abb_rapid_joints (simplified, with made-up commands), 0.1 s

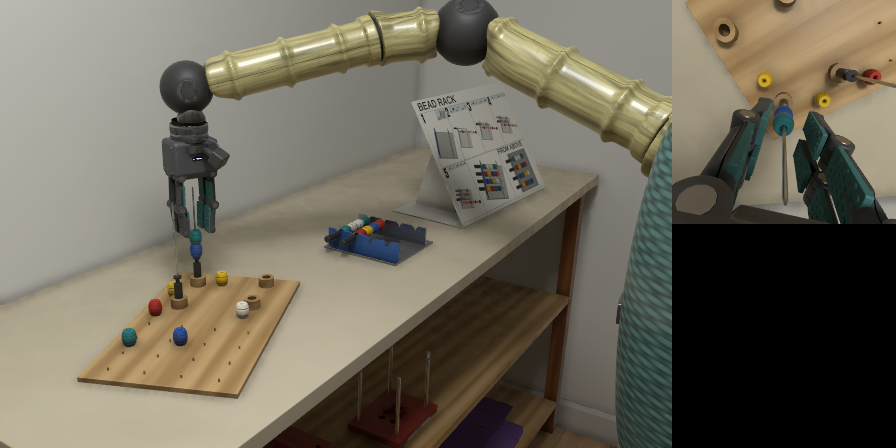R joints 114 14 59 68 -59 -77 70, 907 -4 126, 0 1 -100, 43 90 1, 33. Torso joints 559. Base. Camera 97 914 541, 47 -82 -33, -87 -50 1
MoveAbsJ [113.6,13.8,59.1,68.3,-58.8,-77.0,69.8], v10, fine, tool0;
g_MoveTo 32.8;
Set_torso [559.1];
Set_base [0.0,0.0,0.0];

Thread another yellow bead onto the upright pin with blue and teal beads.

MoveAbsJ [115.4,13.7,60.3,67.1,-57.8,-80.0,69.2], v200, fine, tool0;
Set_torso [557.4];
Set_base [0.1,0.0,0.0];
